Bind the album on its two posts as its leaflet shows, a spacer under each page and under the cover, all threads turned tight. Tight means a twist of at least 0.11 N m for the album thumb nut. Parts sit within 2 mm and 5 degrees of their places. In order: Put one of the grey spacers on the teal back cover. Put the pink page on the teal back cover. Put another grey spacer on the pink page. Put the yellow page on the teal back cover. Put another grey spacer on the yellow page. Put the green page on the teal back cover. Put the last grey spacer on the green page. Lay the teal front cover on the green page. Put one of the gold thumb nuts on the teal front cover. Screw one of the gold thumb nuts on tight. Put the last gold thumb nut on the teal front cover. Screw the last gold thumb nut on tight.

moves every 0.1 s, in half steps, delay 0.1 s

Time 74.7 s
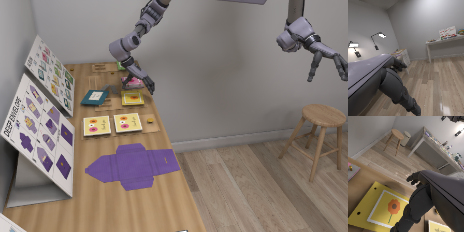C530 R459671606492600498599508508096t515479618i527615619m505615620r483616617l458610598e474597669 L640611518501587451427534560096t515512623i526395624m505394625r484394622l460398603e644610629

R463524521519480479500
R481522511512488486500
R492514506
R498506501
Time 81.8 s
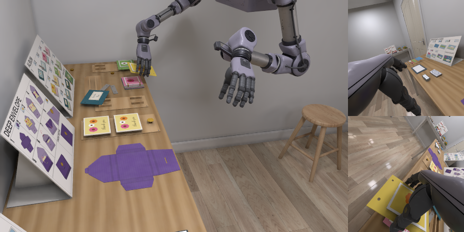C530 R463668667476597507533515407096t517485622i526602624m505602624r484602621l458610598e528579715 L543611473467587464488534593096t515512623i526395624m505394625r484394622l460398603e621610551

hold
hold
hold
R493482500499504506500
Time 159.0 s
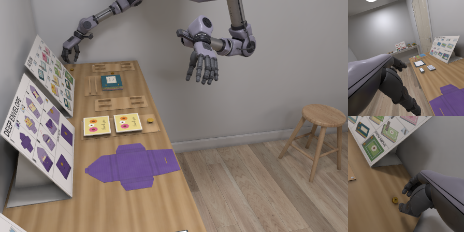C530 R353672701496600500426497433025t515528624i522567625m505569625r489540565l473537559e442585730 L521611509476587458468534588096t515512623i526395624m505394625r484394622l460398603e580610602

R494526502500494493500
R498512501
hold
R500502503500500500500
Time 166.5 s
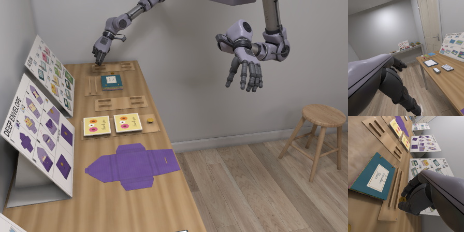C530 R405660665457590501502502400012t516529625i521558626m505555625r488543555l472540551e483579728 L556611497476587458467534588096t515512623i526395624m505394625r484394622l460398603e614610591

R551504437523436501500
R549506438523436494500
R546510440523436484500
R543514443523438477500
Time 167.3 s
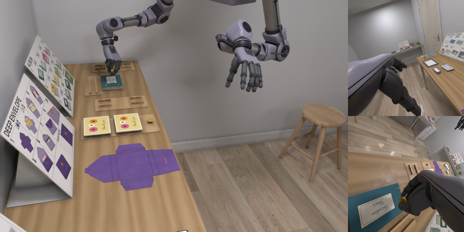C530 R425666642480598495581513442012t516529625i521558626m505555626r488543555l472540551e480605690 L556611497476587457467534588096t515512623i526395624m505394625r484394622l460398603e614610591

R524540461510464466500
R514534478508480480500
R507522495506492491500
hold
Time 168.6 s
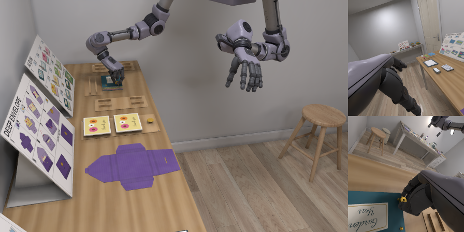C530 R431674638501600499596499472012t516529625i521558626m505555626r488543555l472540551e477608672 L556611497476587458467534588096t515512623i526395624m505394625r484394622l460398603e615610591

R506504508502488499500
R502506503
R500504500
R497504500
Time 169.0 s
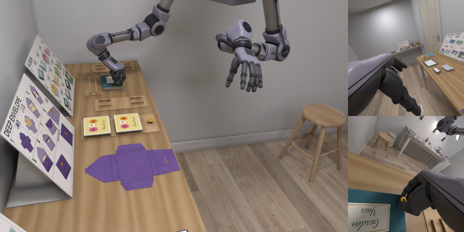C530 R432675639501600500597499478012t516529625i521558626m505555626r488543555l472540551e477608670 L556611497476587458467534588096t515512623i526395624m505394625r484394622l460398603e615610591

R500504500
hold
R500502500
R500504500
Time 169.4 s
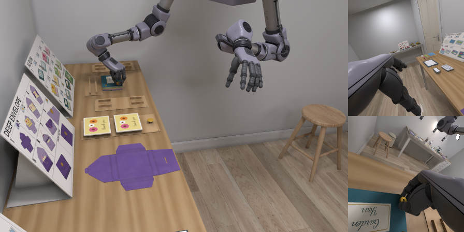C530 R432675639501600500597499478012t516529625i521558626m505555626r488543555l472540551e477608670 L556611497476587458467534588096t515512623i526395624m505394625r484394622l460398603e615610591

R500504500
R500504500
hold
Rt501512497i499492497m500494497
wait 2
R500502500498534501500
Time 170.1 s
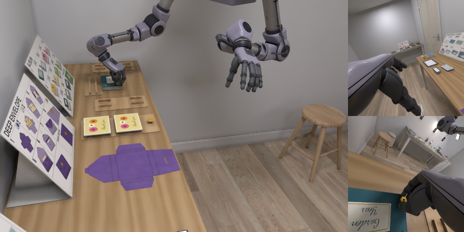C530 R432676639501600500597499478012t517529625i521557625m505555625r488543555l472540551e477608670 L556611497476587458467534588096t515512623i526395624m505394625r484394622l460398603e615610591

R499502498498572501500
R500502500500600500500
R500502500499612498500
R498502501497618500500
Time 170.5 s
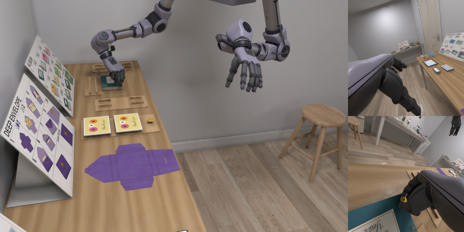C530 R432676638501600500566499425012t516529625i521557625m505555625r488543555l472540551e482607688 L556611497476587458467534588096t515512623i526395624m505394625r484394622l460398603e615610591

R498502501496618501500
R498502501497620502500
R498500501497622502500
R498500501497620502500
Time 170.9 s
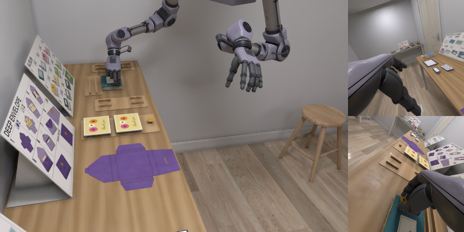C530 R431676638500600499489499401012t516529625i521557625m505555625r488543555l472540551e496605704 L556611497476587458467534588096t515512623i526395624m505394625r484394622l460398603e615610591

R498502501497620502500
R500502500498618501500
R500500500500618503500
R500500500500620503500
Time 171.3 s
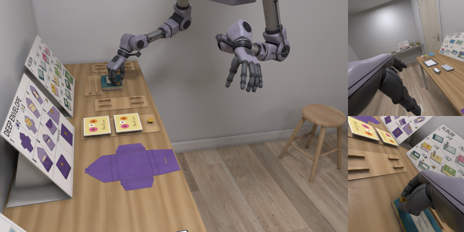C530 R430676639500600499419499442012t516529625i521557625m505555625r488543555l472540551e517610695 L556611497476587458467534588096t515512623i526395624m505394625r484394622l460398603e614610591

R501500502501618502500
R501502502501620502500
R501502502502620503500
R501500502501618502500
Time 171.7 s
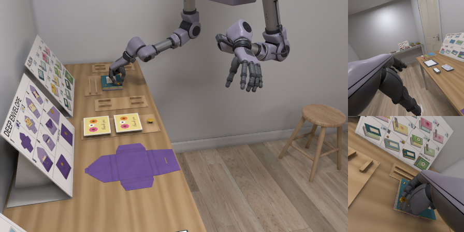C530 R430676639499600500402499521012t516529625i521557625m505555625r488543555l472540551e525615676 L556611497476587458467534588096t515512623i526395624m505394625r484394622l460398603e614610591

R501500502501620502500
R503500500503620500500
R503500500502620499500
R503500500502618499500
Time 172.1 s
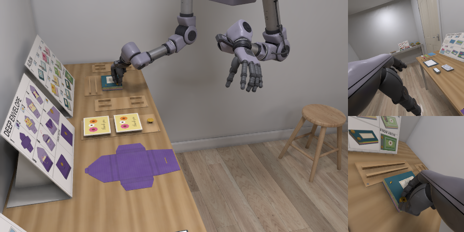C530 R431676640499600500450499586012t516529625i521557625m505555625r488543555l472540551e515616658 L556611497476587458467534588096t515512623i526395624m505394625r484394622l460398603e614610591

R503500500502618499500
R503500500502602499500
R503502500500582497500
R503502500500550497500
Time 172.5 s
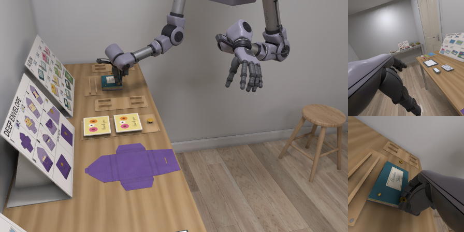C530 R431676640499600501519499598012t516529625i521557625m505555625r488543555l472540551e498614650 L556611497476587458467534588096t515512623i526395624m505394625r484394622l460398603e615610591

hold
Rt502514496m500495498
hold
Rt502510498i500495498m500496499
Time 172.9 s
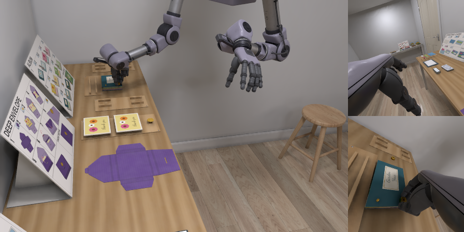C530 R431676640500600501527499596012t516529625i521557625m505555625r488543555l472540551e496613649 L556611497476587458467534588096t515512623i526395624m505394625r484394622l460398603e615610591

Rt500503499i500498499m500499499
Rt499500500i500501500m500501500
Rt499500500
Rt500499500i500501500m500501500
Ri500501500m500501500
R500500500t500497500i500503500m500503500
Rt499496499i501506500m500507500r500499503l500499502
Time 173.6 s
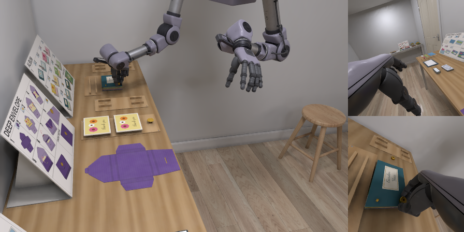C530 R432676640501600501527499596017t516526625i522559625m505556625r488543555l472540551e496613649 L556611497476587458467534588096t515512623i526395624m505394625r484394622l460398603e614610591

Rt499498499m500508500r500499505l501498505
Rt499501500i500504500m500506500r500499505l501498506
Rt499504500r500499506l500499505
R500494500t500504500r500499505l500500503
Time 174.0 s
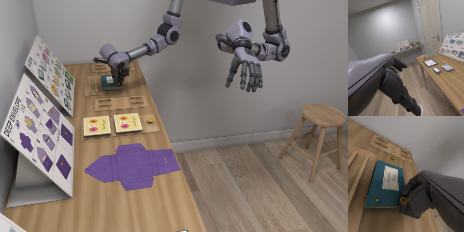C530 R432676640501600501527499596026t515524624i522565625m505565625r488541560l473538556e496613649 L556611497476587458467534588096t515512623i526395624m505394625r484394622l460398603e614610591

R499488498t500503500r500499504l500500502
R499482498t500502500
R500482500t500502500r500500501
Rr500500501
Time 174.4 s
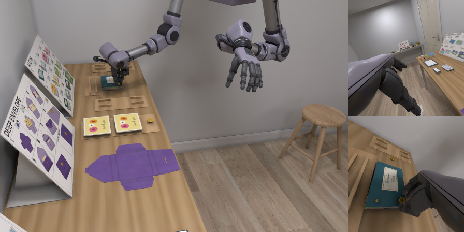C530 R431674640500600501527499596022t515528624i522565625m505565625r489540565l473538559e496613650 L556611497476587458467534588096t515512623i526395624m505394625r484394622l460398603e615610591

R500496500
hold
hold
hold
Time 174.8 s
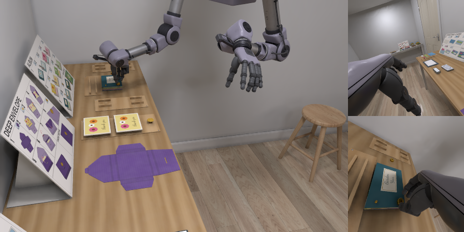C530 R431673640501600501527499596022t515529624i522565625m505565625r489540566l473538559e496613650 L556611497476587458467534588096t515512623i526395624m505394625r484394622l460398603e615610591

hold
R498496494500464500500t500504500i500497500m500497500
R497492490500426500500t500505500i500496500m500495500
R503496490500396500500t500505500i500496500m500495500
R503498498501384502500t500505500i500495500m500495500
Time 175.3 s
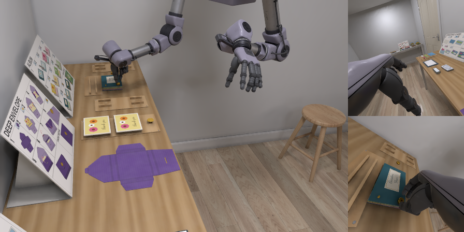C530 R431672638500600501495499600015t515532625i522562625m505562625r489540566l473538559e506615652 L556611497476587458467534588096t515512623i526395624m505394625r484394622l460398603e614610591

R504500502501374502500i500496500m500496500
R507500503501372502500t500504499i500498500m500498500
R505500504500374503500t501512496i500495498m500494497r500500498l500500499
R502498503500372503500t500502500i500499500m500499500r500499500l500500501
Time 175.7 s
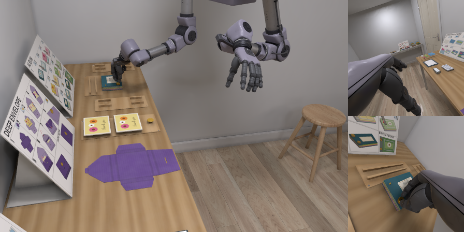C530 R432672638500600501420499560005t515538624i521558625m505557625r489540566l473538559e524616667 L556611497476587458467534588096t515512623i526395624m505394625r484394622l460398603e615610591

R503498505500376503500t500505498i500497499m500497499r500500499l500500499
R501498504498374501500t501508497i500495498m500496498r500500497l500500497
R501498504498376501500t500495502i500501501m500502501r500500501l500500501
R499498506498376501500r500500502l500500502
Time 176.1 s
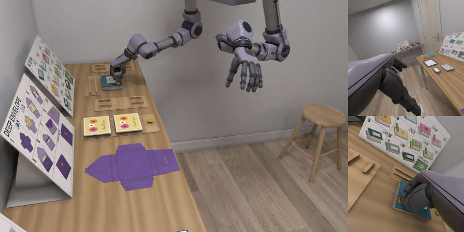C530 R432672639499600501403499476000t516544622i521555624m505553623r489540564l473538557e524612690 L556611497476587458467534588096t515512623i526395624m505394625r484394622l460398603e615610591

R499498506497378500500t499493502
R498498504497380500500
R497496502499378498500t500499500
R497498502498376497500
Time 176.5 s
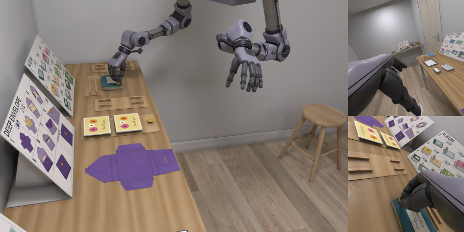C530 R432672640498600500454499411005t515537624i521557626m505557625r489540566l473538560e504604708 L556611497476587458467534588096t515512623i526395624m505394625r484394622l460398603e615610591

R496498501498372497500
R494496499498372497500
R496496498499372496500
R496498498500374497500
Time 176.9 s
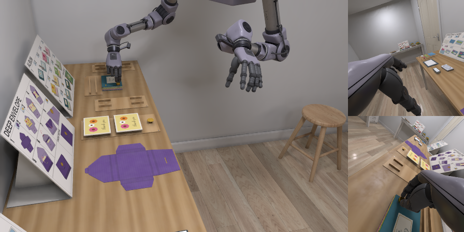C530 R431672640499600499540499408006t515536625i521557626m505557625r489540566l473538560e484604698 L556611497476587458467534588096t515512623i526395624m505394625r484394622l460398603e614610591

R498502497500388497500
R500506497503406498500
R502512499503438498500
R503518500
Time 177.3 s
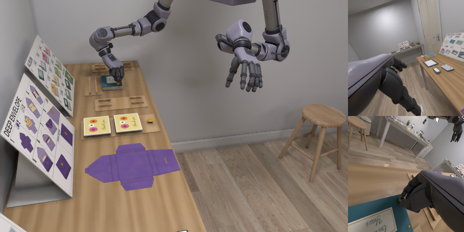C530 R431673640501600499591499458006t515536625i521557626m505557625r489540566l473538560e477607677 L556611497476587457467534588096t515512623i526395624m505394625r484394622l460398603e614610591

R502516503502522499500
R502510503502564499500
R503508505500596500500
R503508505500612500500m500502502
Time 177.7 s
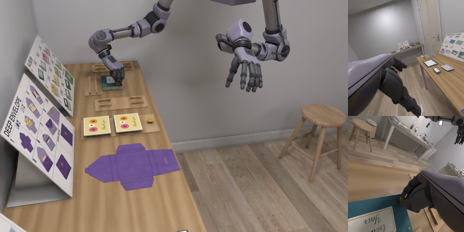C530 R431674639501600499579498439005t515536625i521557626m505556624r489540566l473538560e480606687 L556611497476587458467534588096t515512623i526395624m505394625r484394622l460398603e615610591

R505508507500620500500
R505508504500622500500m500502503
R507508503498624501500t499501500m500502503
R507508503498622501500i500499499
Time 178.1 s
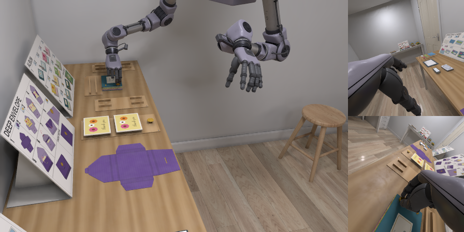C530 R431674639500600499508499400005t515537625i521558626m505556624r489540566l473538560e495603706 L556611497476587458467534588096t515512623i526395624m505394625r484394622l460398603e615610591

R507508503497620500500m500504503
R507508500499618498500t499500499
R507508500500618500500t500500499
R506508498500618500500m500504503
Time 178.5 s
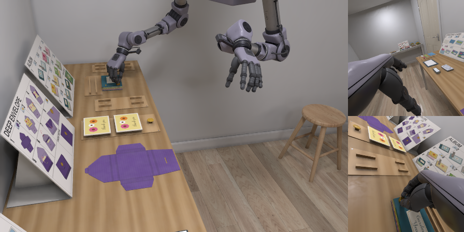C530 R432674639499600498431498427004t514537624i521557625m505556625r489540566l473538560e517609699 L556611497476587458467534588096t515512623i526395624m505394625r484394622l460398603e614610591

R506508498500616500500t501499500
R505510497500618500500m500504503
R505510497500620500500i500500501m500505503
R505510497500624500500
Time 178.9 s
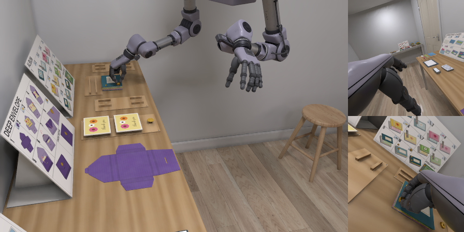C530 R431674639497600500400497501005t515537624i521557625m505556625r489540566l473538560e527614678 L556611497476587458467534588096t515512623i526395624m505394625r484394622l460398603e614610591

R503510498499624498500
R500510497499622498500
R500510497500620497500m500505502
R502510499500620497500
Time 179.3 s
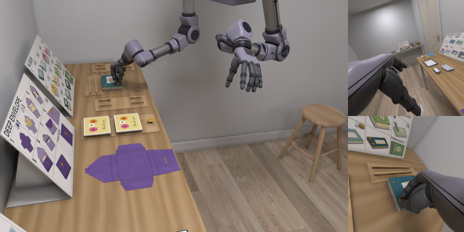C530 R431674639498600501435498576005t515537624i521557626m505556625r489540566l473538560e517616658 L556611497476587458467534588096t515512623i526395624m505394625r484394622l460398603e614610591

R502510499499612498500
R500510500499596498500
R502510499499566498500
R502508499499532498500
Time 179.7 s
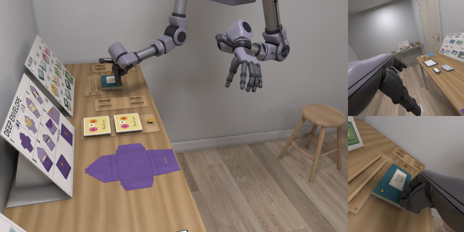C530 R431674639500600502502498600005t515537624i521557626m505557625r489540566l473538560e501614650 L556611497476587458467534588096t515512623i526395624m505394625r484394622l460398603e615610591

R504508499m500504503
hold
Rm500504503
R504502499
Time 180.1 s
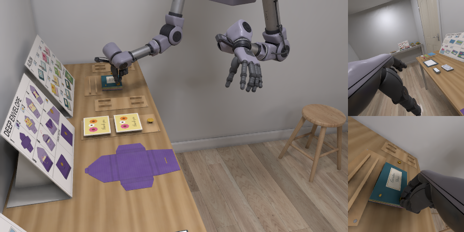C530 R431674639500600502510498600005t515537624i521557626m505557625r489540566l473538560e499614649 L556611497476587458467534588096t515512623i526395624m505394625r484394622l460398603e615610591

R503490498m500504503
R503486498500478500500
R500490500500444500500m500499500
R504498499500412500500m500496498
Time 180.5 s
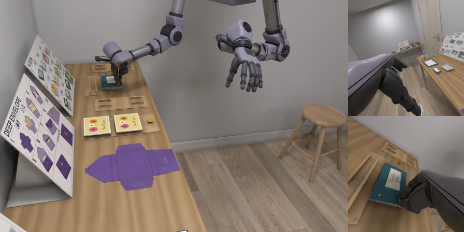C530 R431672638500600501499499600007t515537624i521557626m505561628r489540566l473538560e504615651 L556611497476587458467534588096t515512623i526395624m505394625r484394622l460398603e614610591

R506500501501392502500
R506500501501380502500m500498498
R505500504501378502500
R502500503500378503500
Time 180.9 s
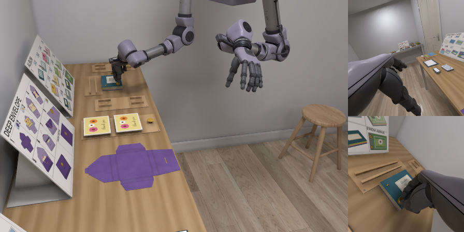C530 R432672638500600502431499572005t515537624i521557626m505557625r489540566l473538560e521616663 L556611497476587458467534588096t515512623i526395624m505394625r484394622l460398603e614610591

R502498503498378501500
R502498503498378501500
R501498504498378501500
R499500506498378501500
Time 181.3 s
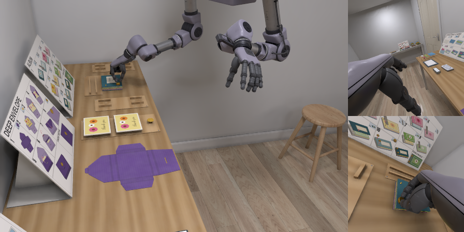C530 R432672639499600501400499495005t515537624i521557626m505557625r489540566l473538560e526613684 L556611497476587458467534588096t515512623i526395624m505394625r484394622l460398603e615610591

R498498504497380500500
R498498504497380500500
R497496502496384498500
R497498502498384497500
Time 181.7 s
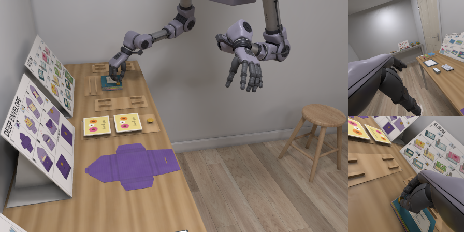C530 R432672640498600500438499422005t515537624i521557626m505557625r489540566l473538560e510606705 L556611497476587458467534588096t515512623i526395624m505394625r484394622l460398603e615610591

R495498503498382497500
R496498501498380497500
R496496501498380497500
R496498498499378496500
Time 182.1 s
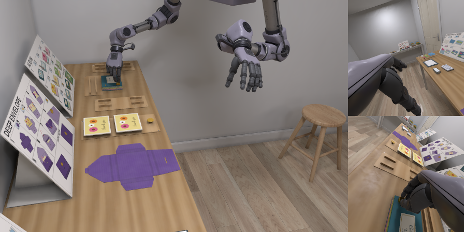C530 R432672640499600499516499401005t515537624i521557626m505557625r489540566l473538560e489602704 L556611497476587458467534588096t515512623i526395624m505394625r484394622l460398603e614610591

R496498498500378497500
R498500497500388497500
R498504497502402496500
R499510498503432498500
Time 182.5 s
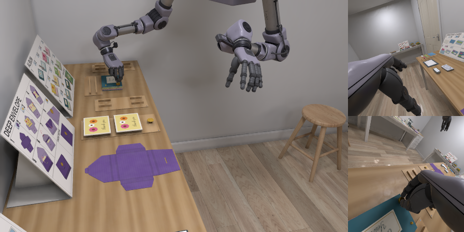C530 R431672640500600498583499444005t515537624i521557626m505557625r489540566l473538560e478606682 L556611497476587457467534588096t515512623i526395624m505394625r484394622l460398603e614610591

R502516499503466498500
R504516502502510499500
R502512503502552499500i500501500
R503512505502588499500
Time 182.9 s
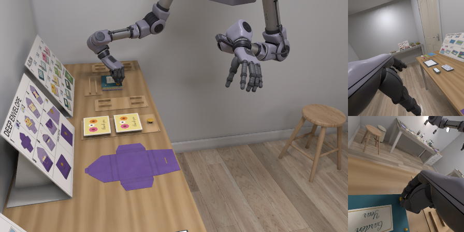C530 R431674639501600499589498455005t515537624i521556625m505557625r489540566l473538560e478607681 L556611497476587458467534588096t515512623i526395624m505394625r484394622l460398603e615610591

R505512504500608500500i500502500
R505510504500618500500
R505510504500622500500
R505510504498622501500i500502501m500500501
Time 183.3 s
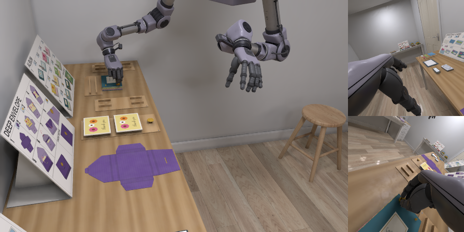C530 R431674639501600499534498406005t515537624i521556624m505557624r489540566l473538560e489603702 L556611497476587458467534588096t515512623i526395624m505394625r484394622l460398603e615610591

R507508503498620501500i500503501
R508508501500620500500
R507510500500618500500i500503501m500501501
R507510500500618500500
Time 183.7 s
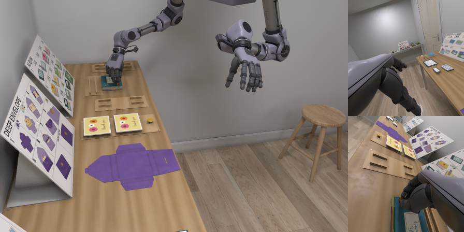C530 R431674639499600499454498411005t515537624i521557625m505556625r489540566l473538560e510606704 L556611497476587458467534588096t515512623i526395624m505394625r484394622l460398603e615610591

R508508497500618500500i500503502
R508508497500616500500m500501502
R505510497500618500500
R502510496500620500500m500501501
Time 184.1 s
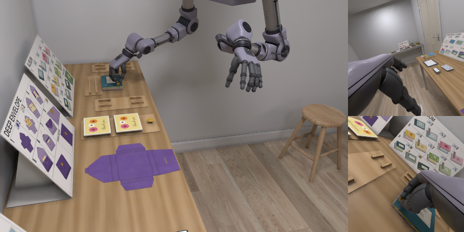C530 R432674639498600499403498474005t515537624i521557626m505557626r489540566l473538560e526613685 L556611497476587458467534588096t515512623i526395624m505394625r484394622l460398603e614610591

R502510496500622500500
R502510496499624498500
R502510496499624498500
R500510497499624498500
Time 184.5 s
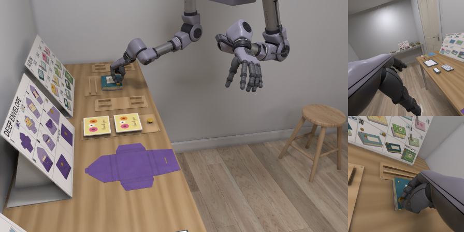C530 R431674639498600501417498555005t515537624i521556626m505557625r489540566l473538560e522616664 L556611497476587458467534588096t515512623i526395624m505394625r484394622l460398603e614610591

R500510497499624498500
R499510498499618498500
R500510500499602498500i500504501
R500510500499576498500i500504501
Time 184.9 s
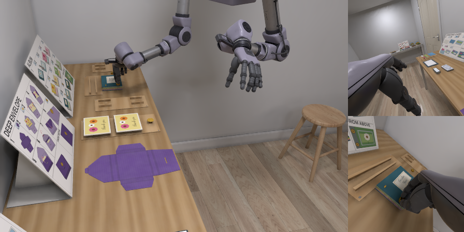C530 R431674639499600501475498597005t515537624i521556626m505557625r489540566l473538560e509616653 L556611497476587458467534588096t515512623i526395624m505394625r484394622l460398603e614610591

R502510499499542498500i500504500
hold
R503510500
Ri500501500m500502501
